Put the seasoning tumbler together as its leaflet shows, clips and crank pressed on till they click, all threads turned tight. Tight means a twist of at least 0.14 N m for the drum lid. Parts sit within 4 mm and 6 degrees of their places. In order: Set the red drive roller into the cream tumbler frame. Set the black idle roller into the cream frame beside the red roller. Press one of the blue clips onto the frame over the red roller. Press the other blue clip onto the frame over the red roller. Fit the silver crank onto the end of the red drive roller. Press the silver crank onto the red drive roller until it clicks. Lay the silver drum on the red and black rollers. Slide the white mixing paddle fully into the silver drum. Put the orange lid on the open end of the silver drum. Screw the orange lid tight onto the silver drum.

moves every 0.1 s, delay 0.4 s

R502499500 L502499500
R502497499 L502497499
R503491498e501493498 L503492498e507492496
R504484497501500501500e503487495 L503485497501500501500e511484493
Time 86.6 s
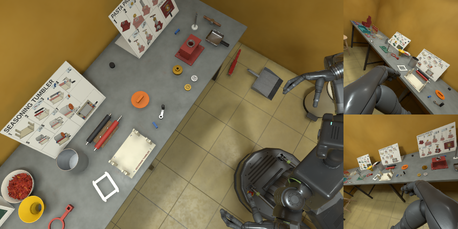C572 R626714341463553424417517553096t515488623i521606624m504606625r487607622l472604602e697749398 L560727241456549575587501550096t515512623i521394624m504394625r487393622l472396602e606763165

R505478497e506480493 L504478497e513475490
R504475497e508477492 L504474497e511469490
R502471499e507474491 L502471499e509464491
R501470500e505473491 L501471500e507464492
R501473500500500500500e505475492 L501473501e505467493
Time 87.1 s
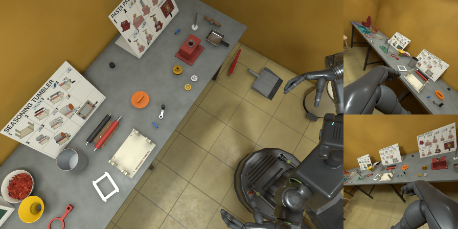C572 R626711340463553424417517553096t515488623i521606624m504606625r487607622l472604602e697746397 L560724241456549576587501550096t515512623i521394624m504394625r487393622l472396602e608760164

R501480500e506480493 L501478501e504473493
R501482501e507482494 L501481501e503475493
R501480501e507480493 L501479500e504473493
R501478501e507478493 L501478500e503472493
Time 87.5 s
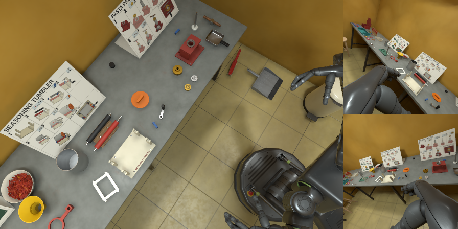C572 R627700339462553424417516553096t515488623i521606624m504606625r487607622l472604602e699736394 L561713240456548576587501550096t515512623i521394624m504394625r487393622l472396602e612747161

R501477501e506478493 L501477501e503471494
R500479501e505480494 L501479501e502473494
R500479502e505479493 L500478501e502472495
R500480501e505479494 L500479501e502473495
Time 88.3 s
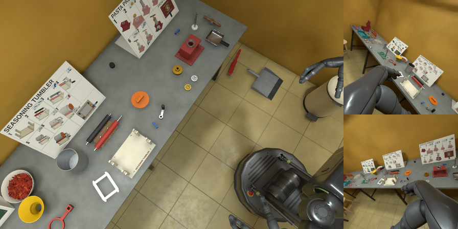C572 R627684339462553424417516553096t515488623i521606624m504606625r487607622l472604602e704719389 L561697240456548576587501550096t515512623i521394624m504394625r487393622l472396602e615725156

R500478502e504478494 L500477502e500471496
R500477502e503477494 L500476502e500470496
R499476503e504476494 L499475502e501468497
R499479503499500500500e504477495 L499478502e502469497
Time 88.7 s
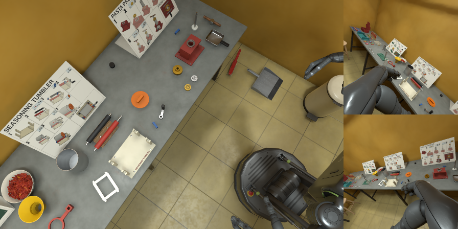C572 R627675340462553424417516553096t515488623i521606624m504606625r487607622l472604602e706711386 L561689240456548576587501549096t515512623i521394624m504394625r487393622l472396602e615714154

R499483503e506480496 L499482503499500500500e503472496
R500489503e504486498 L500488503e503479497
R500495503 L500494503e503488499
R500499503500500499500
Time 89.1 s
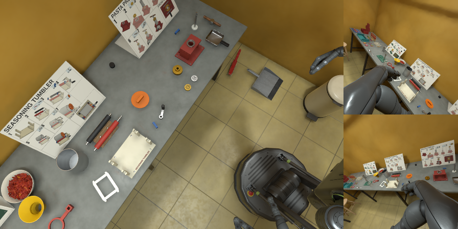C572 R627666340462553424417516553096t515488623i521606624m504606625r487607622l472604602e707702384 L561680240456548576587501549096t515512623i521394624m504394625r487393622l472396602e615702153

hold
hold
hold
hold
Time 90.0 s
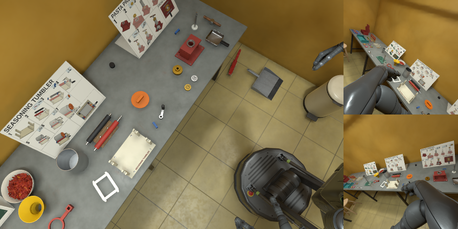C572 R626662341463553424417517553096t515488623i521606624m504606625r487607622l472604602e708696383 L560675241456549576587501549096t515512623i521394624m504394625r487393622l472396602e617694152

R509499496478497500500e516516504
R511499496472497498500e515520504
R513495497467496497500e517521503
R515492499463496496500e519522502
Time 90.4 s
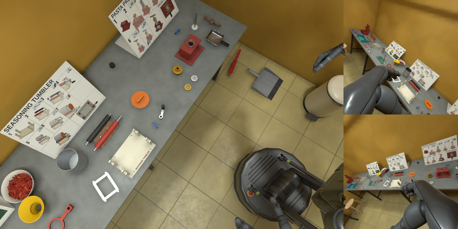C572 R627662339464546419416522550096t515488623i521606624m504606625r487607622l472604602e709698383 L560675241456549576587501549096t515512623i521394624m504394625r487393622l472396602e617693152

R517490503458496495500e522525501 L500499501
R518489508454496492500e525526500
R519488516449495490500e529526499
R518486524446495488500e531525497
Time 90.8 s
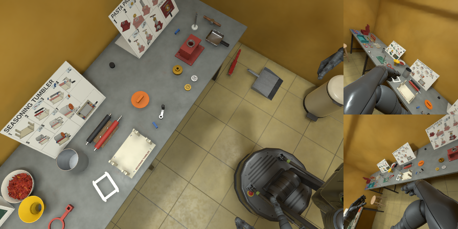C572 R631660337468516407415539535096t515488623i521606624m504606625r487607622l472604602e715705385 L560675241456549576587501549096t515512623i521394624m504394625r487393622l472396602e617694152

R516488533443495486500e533525495
R515492540440495484500e534524492
R512499549438495483500e536521491
R509507555436494481500e537518489
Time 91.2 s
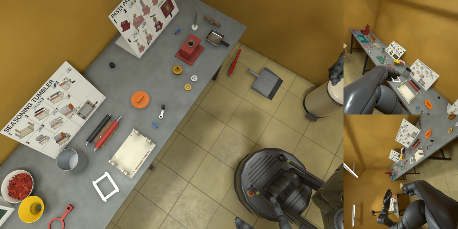C572 R637655338472470409419558506096t515488623i521606624m504606625r487607622l472604602e725715385 L560675241456549576587501549096t515512623i521394624m504394625r487393622l472396602e617693152

R505518560435494480500e538516487
R503530561434494480500e536511486
R501543560434495480500
R500554555433496479500
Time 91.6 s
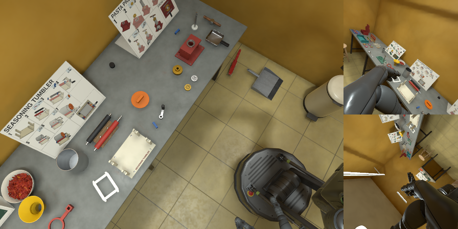C572 R643649356462417459435555447096t515488623i521606624m504606625r487607622l472604602e738724383 L560675241456549576587501549096t515512623i521394624m504394625r487393622l472396602e617693152

R501564549434497479500
R503571539436498480500
R505578529438499481500
R508579518441501481500
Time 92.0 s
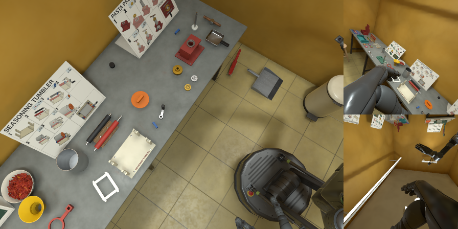C572 R643660381438427528451508413096t515488623i521606624m504606625r487607622l472604602e753728378 L560675241456549576587501549096t515512623i521394624m504394625r487393622l472396602e617694152

R511579509444502481500e524488487
R514575500448504482500
R516570492452504483500
R517562487457505483500
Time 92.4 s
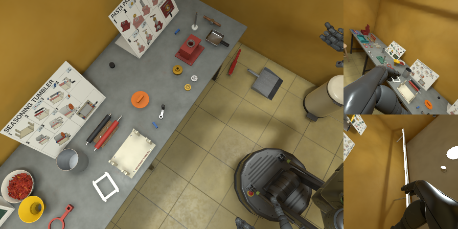C572 R643689398423491564448451430096t515488623i521606624m504606625r487607622l472604602e765728373 L560675241456549576587501549096t515512623i521394624m504394625r487393622l472396602e617694152

R518554484462505484500
R517546482467505486500
R516537483473505488500e509492494
R513528485479504491500
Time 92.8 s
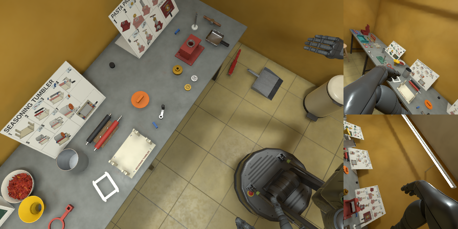C572 R649721399432553550430433476096t515488623i521606624m504606625r487607622l472604602e774724368 L560675241456549576587501549096t515512623i521394624m504394625r487393622l472396602e617694152

R510520488484503493500
R506512492489502495500
R503506497
hold
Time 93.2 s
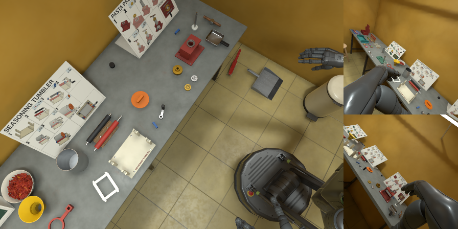C572 R656741391448582523417445510096t515488623i521606624m504606625r487607622l472604602e778718366 L560675241456549576587501549096t515512623i521394624m504394625r487393622l472396602e617694152

hold
R499499501
hold
L499500502
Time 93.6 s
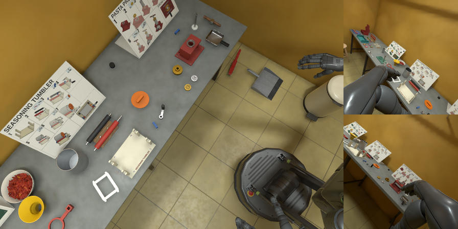C572 R660747387455589511414454521096t515488623i521606624m504606625r487607622l472604602e779717365 L560675241456549576587501549096t515512623i521394624m504394625r487393622l472396602e617693152

L497503505498502501500
L495508509497506503500
L491515515494511507500
L487520521492515510500
L484526527489519513500
L482530531488522514500
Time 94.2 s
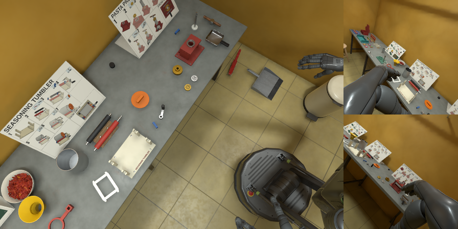C572 R660747387455589511414454520096t515488623i521606624m504606625r487607622l472604602e779717365 L560675241456549576587502549096t515512623i521394624m504394625r487393622l472396602e616693152

L482533533487524515500
L484534534487524516500
L489536535486524516500
L494538535486524516500
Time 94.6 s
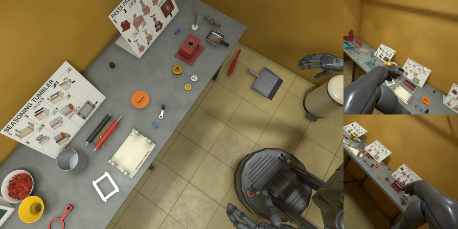C572 R660747387455589511414454520096t515488623i521606624m504606625r487607622l472604602e779717365 L556682249465552578594517531096t515512623i521394624m504394625r487393622l472396602e615698152

L501541536486525516500
L508543536487524516500
L513544537487524515500
L515546538487524515500
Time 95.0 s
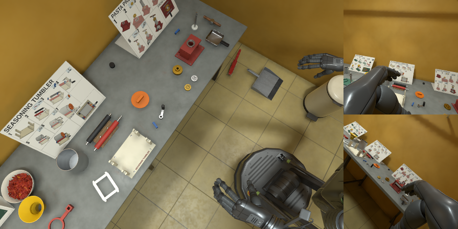C572 R660747387455589511414454520096t515488623i521606624m504606625r487607622l472604602e779716365 L551696261479561576592538495096t515512623i521394624m504394625r487393622l472396602e611700153

L515546538486524516500
L515547538486524516500
L515546537487524516500
L516545537487524515500
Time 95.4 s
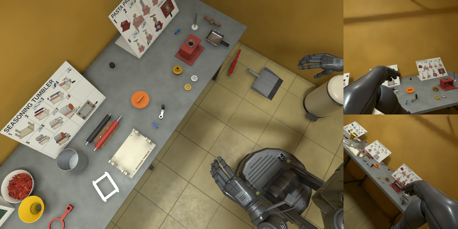C572 R660747387455589511414454520096t515488623i521606624m504606625r487607622l472604602e779716365 L554713275489571569575552459096t515512623i521394624m504394625r487393622l472396602e602699157

L515540533488522514500
L513533528490518512500
L509524519493513509500
L506515513495509506500
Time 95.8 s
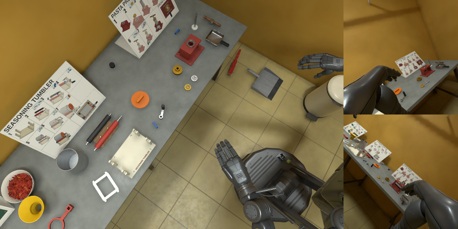C572 R660747387455589511414454520096t515488623i521606624m504606625r487607622l472604602e779716365 L559729287493580559550554432096t515512623i521394624m504394625r487393622l472396602e588701167

L502507506
hold
hold
hold
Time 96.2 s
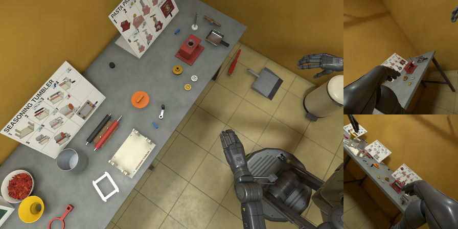C572 R660747387455589511414454520096t515488623i521606624m504606625r487607622l472604602e779716365 L565745300494588547517548414096t515512623i521394624m504394625r487393622l472396602e578710178

hold
hold
hold
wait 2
Rr500498500
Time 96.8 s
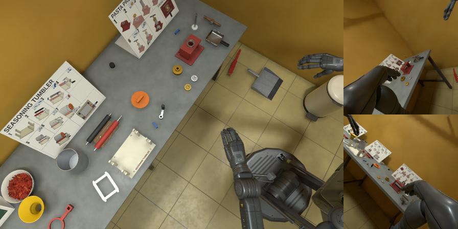C572 R660747387455589511414454520096t515488623i521606624m504606625r487607622l472604602e779716365 L565747301493589546513546412096t515512623i521394624m504394625r487393622l472396602e577712180

Ri501500500m501500500r500475500l501490505
Ri502500500m502500500r501445484l504460505
Ri502500500r502442458l507438483
Rr502464448l506450456
Rr501489463l503478457
Rr501499485l500499478
Rl500500494
Rr500500499l501500498
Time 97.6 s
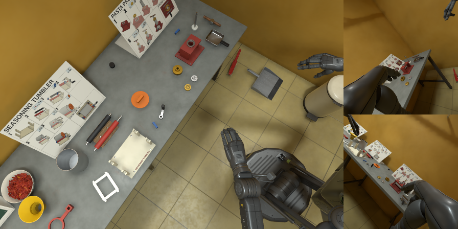C572 R660747387455589511414454520096t515488623i523605624m506606625r488551603l476561605e779716365 L565747301493589546513546412096t515512623i521394624m504394625r487393622l472396602e577712180

Rl501500498 Li499500500m500508500r500503501
Li497500500m500530494r500525500l501510505
Rl500500498 Li495500500m501552474r501555484l504540505
Li495500500m502550454r502558458l507562483
Lm502528458r502536447l506550456
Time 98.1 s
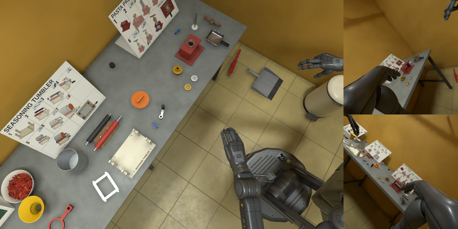C572 R660747387455589511414454520096t515488623i523606624m506606625r490540567l479538563e779716365 L565747301493589546513546412096t515512623i521394624m504394625r487393622l472396602e577712180

Ll503522457
Ll500501478
Lr500499497l500500494
Lr500500499l501500498
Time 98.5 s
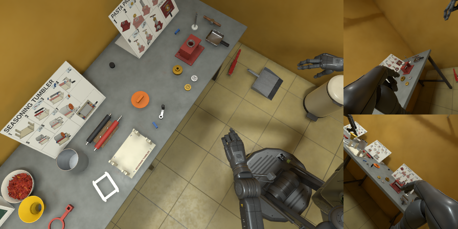C572 R660747387455589511414454520096t515488623i523606624m506606625r490540566l479539561e779716365 L565747301493589546513546412080t515512623i517395624m505439608r488438613l475425609e577712180

Ll501500498
Ll501500498
Ll500500498
hold
hold
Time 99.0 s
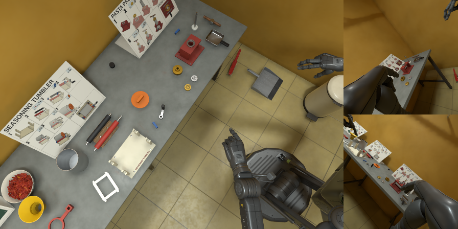C572 R660747387455589511414454520096t515488623i523606624m506606625r490540566l479539560e779716365 L565747301493589546513546412072t515512623i515395624m506456575r490460567l479462562e577712180

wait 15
B503504501
B507511503
B511518505
B515524507
B518529508
L498500500 B522535509
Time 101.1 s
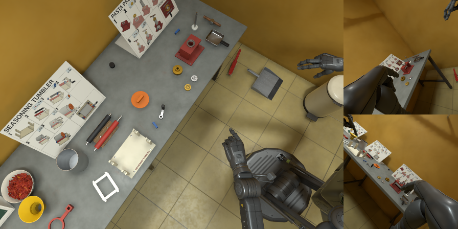C572 R659747387455588511414453520096t515488623i523606624m506606625r490540566l479539560e779716365 L565747301493589546513546412072t515512623i515395624m506456575r490460566l479461560e576712180

B525540511
B528545513
B531550514
B533554514
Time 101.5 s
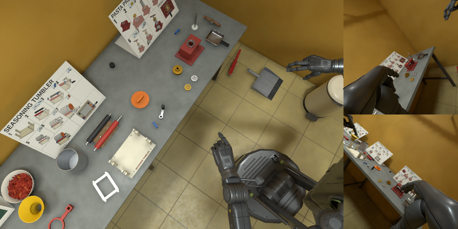C572 R644747384455589510413454518096t515488623i523606624m506606625r490540566l479539560e766717365 L551747296492589545515546413072t515512623i515395624m506456575r490460566l479461560e567712176

B535557515
B536560517
B538562517
B539563518
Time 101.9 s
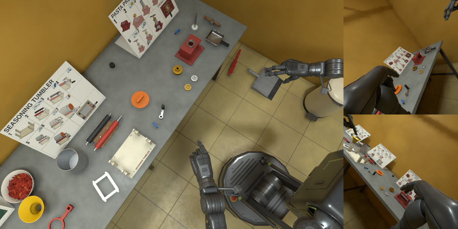C572 R617747378454589508413453515096t515488623i523606624m506606625r490540566l479539560e741716363 L528747287490589545518546413072t515512623i515395624m506456575r490460566l479461560e549712168

B540564518
B539565518
B539564517
B538562517
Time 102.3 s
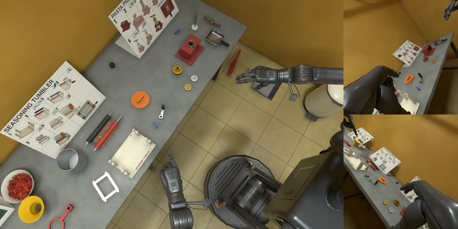C572 R583747368454589506412454511096t515488623i523606624m506606625r490540566l479539560e708716359 L498747273488589545522546414072t515512623i515395624m506456575r490460566l479461560e525712155

B538561517
B536559516
B534556515
B532552514
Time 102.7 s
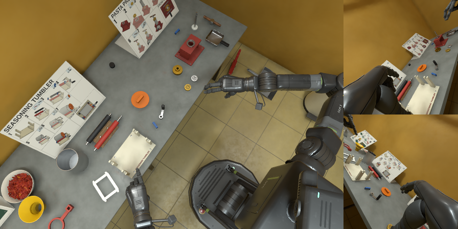C572 R546747356454589504412454507096t515488623i523606624m506606625r490540566l479539560e672716354 L466747257486589544527546415072t515512623i515395624m506456575r490460566l479461560e500712141

B529547513
B527543512
B523537511
B520532509
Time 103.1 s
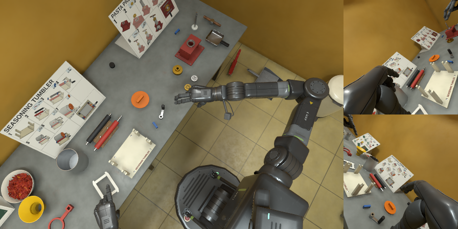C572 R514747344454589502411454502096t515488623i523606624m506606625r490540566l479539560e639716347 L439747241484589543531546417072t515512623i515395624m506456575r490460566l479461560e477712126

B516526507
B513520505
B509513504
B505507502
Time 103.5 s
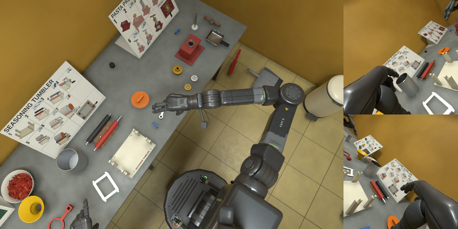C572 R493747335454589500411454500096t515488623i523606624m506606625r490540566l479539560e615716341 L421747229483589543533546418072t515512623i515395624m506456575r490460566l479461560e461712115

hold
hold
hold
hold
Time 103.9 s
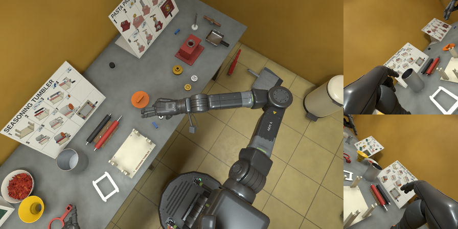C572 R481747330454589499411454498096t515488623i523606624m506606625r490540566l479539560e603716338 L411747223482589543535546418072t515512623i515395624m506456575r490460566l479461560e453712109

hold
hold
hold
hold
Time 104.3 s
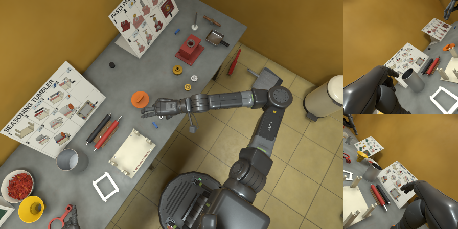C572 R482747330454589499411454498096t515488623i523606624m506606625r490540566l479539560e603716338 L412747223482589542534546418072t515512623i515395624m506456575r490460566l479461560e453712109

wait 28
R493503500499501500500t500502501i500495501m500498500
R486507499498502499500t500507501i500489501m500492500
R473513498497503499500t500511501i501486501m500488500
R463518497496504498500t500512501i501488500m500488500
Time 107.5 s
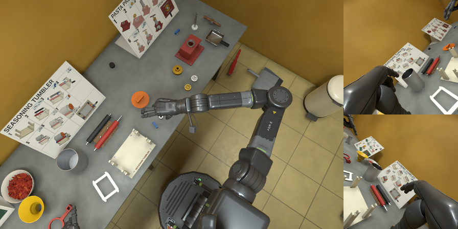C572 R481747330454589499411454498096t515488623i523606624m506606625r490540566l479539560e603716338 L411747223482589542535546418072t515512623i515395624m506456575r490460566l479461560e453712109

R450525496495506497500t500512500i500489500m500488500
R443528496494507497500t500512500i500489500m500488500
R439530495493508497500t500512500i500489500m501488500
R438531495493509497500t500512500i500495500m501489500
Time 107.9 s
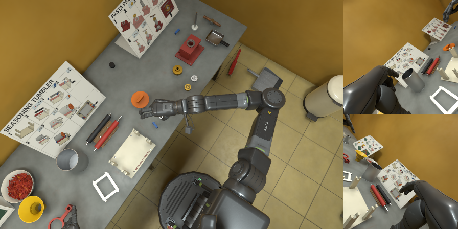C572 R477750329454589498411454501086t515495624i523594626m506599625r490540566l479539560e597725339 L411747223482589542535546418072t515512623i515395624m506456575r490460566l479461560e453712109

R439530495493510496500t500504500i500496500m500495500
R441530495491511496500t500502500m500496500
R444528496489513495500t500499500i500499500m500499500
R448527497487515494500t500507499i500496499m500496499r500500499l500501499
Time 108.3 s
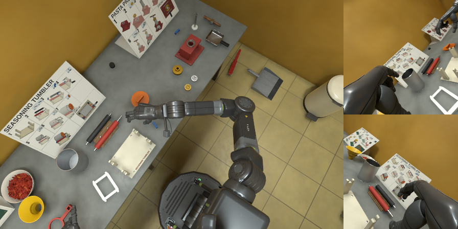C572 R456760327458591494410459512056t515510625i524580626m506583625r490540566l479539560e573747337 L411747223482589542535546418072t515512623i515395624m506456575r490460566l479461560e453712109

R456522498487516493500t500502500i500499500m500499500r501500500
R464519499487516494500t500505500i500497500m500497500r500500499l500500499
R475513500490513495500t500499500i500501500m500501500r500500501
R484508501493509497500m500501500
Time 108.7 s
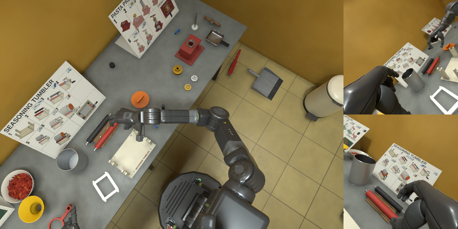C572 R433772324463592489410468529046t515515625i524576626m506576625r490540566l479539560e548757328 L411747223482589542535546418072t515512623i515395624m506456575r490460566l479461560e453712109

R493503501497505499500
hold
hold
R502499500500500500500
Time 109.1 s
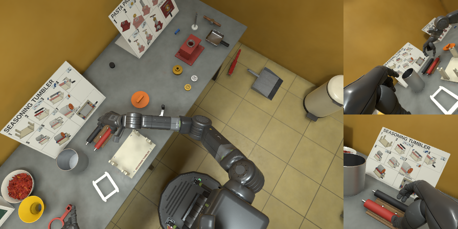C572 R418780322469593480416482551039t515520624i524574625m506574625r490540566l478539559e531759320 L411747223482589542535546418072t515512623i515395624m506456575r490460566l479461560e453712109

hold
hold
R501499501
hold
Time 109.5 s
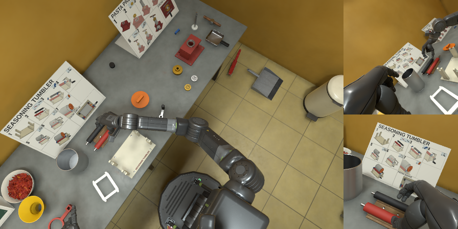C572 R416781322469593479418485555042t515518624i524575625m506575625r490540567l478539559e528759318 L411747223482589542535546418072t515512623i515395624m506456575r490460566l479461560e453712109

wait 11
R500504499
R499511498
R496522497500501500500
R495529497
R495534496
R496533496500501500500
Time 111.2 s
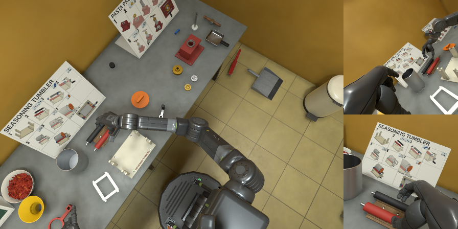C572 R416782322469593479418485555042t515518624i524575625m506575625r490540567l478539559e528759318 L411747223482589543535546418072t515512623i515395624m506456575r490460566l479461560e453712109

R497526498
R499519499e499503496
R501511500
R501506501
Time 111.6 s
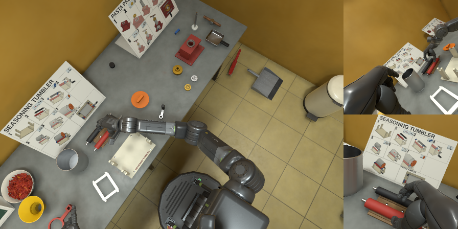C572 R414792321469593479418485555042t515518624i524575625m506575625r490540567l478539559e527762314 L411747223482589542535546418072t515512623i515395624m506456575r490460566l479461560e453712109

R501502501
hold
hold
R501500500
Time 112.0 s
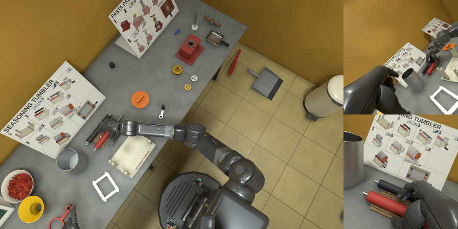C572 R413801320469593479418485556042t515518624i524575625m506575625r490540567l478539559e527763312 L411747223482589542535546418072t515512623i515395624m506456575r490460566l479461560e453712109

hold
hold
hold
hold
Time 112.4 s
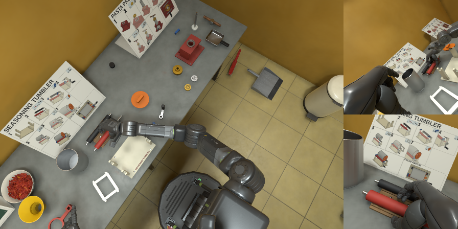C572 R413802320469593479419485556042t515518624i524575625m507575625r490540567l478539559e527764312 L411747223482589543535546418072t515512623i515395624m506456575r490460566l479461560e453712109

Rm499501501
hold
hold
hold
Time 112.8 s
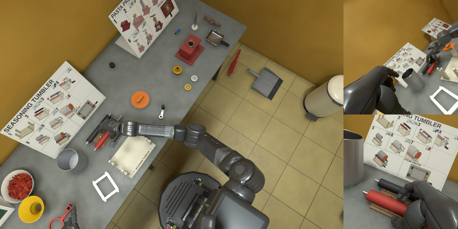C572 R413802320469593479419485556042t515518624i524575625m507575625r490540567l478539559e527764312 L411747223482589543535546418072t515512623i515395624m506456575r490460566l479461560e453712109

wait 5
Rm500502499
Rm500500499
Rt500506500i500494500m500493500
Rt500511500i500489500m500489500
Rt500511500i500489500m500489500
Rt500503500i500499500m500499500r500500499
Rt501510497i499498499m500498498r500500497l501500499
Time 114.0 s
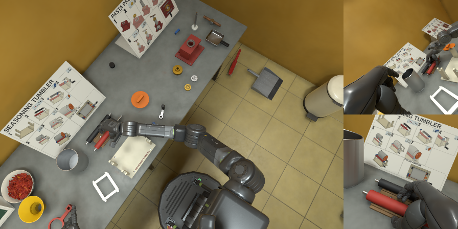C572 R413802320469593479419485556041t515518624i524575625m506575625r490540567l478539559e527764312 L411747223482589543535546418072t515512623i515395624m506456575r490460566l479461560e453712109

Rt502519494i499494498m500494497l501500497
Rt502523493i498490497m499490496r500500497
Rt502520493r500500497l501500497
Rt502522493i499487497m499488496r500500497
